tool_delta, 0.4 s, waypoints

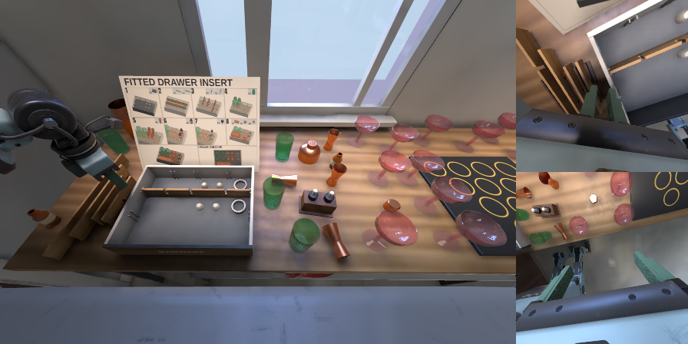R 413 117 86, 0 100 0, 100 0 0, 110. L -376 383 266, 0 100 0, 80 0 -61, 19. Base. Head 0 52. Camera 491, 0 79 62, 100 0 0

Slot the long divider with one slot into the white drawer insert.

R500500500 L441430508500499448500 B500500500
